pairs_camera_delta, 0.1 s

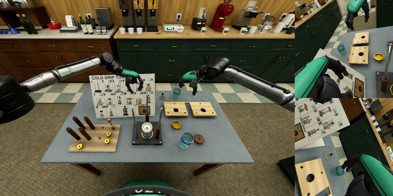R 229 -51 601, 21 59 78, -56 -58 59, 70, tips 15 4 125, 24 89 126, 6 89 125, -10 40 66, -22 39 60. L -66 -48 611, 17 83 53, -84 40 -37, 35, tips 15 -22 124, 24 -72 125, 6 -72 125, -10 -39 64, -21 -39 59. Base. Head 0 43. Camera 1389, 0 -70 -72

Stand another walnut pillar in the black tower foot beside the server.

R: position x=-1 y=+0 z=-1 rotation rx=+0.1 ry=+0.1 rz=+0.0 grip=+1 thumb thumb_x=+0 thumb_y=+0 thumb_z=+0 index index_x=+0 index_y=+0 index_z=+0 middle middle_x=+0 middle_y=+0 middle_z=+0 ring ring_x=+0 ring_y=+0 ring_z=+0 little little_x=+1 little_y=+0 little_z=-1 | L: position x=-53 y=-10 z=-6 rotation rx=+3.3 ry=-6.3 rz=-3.4 grip=-1 thumb thumb_x=+0 thumb_y=+0 thumb_z=+0 index index_x=+0 index_y=+0 index_z=+0 ring ring_x=+0 ring_y=+0 ring_z=+1 little little_x=+0 little_y=+0 little_z=+0 | base forward=+0 left=+0 turn_left=+0.0 | head pan=-0.2 tilt=-0.1
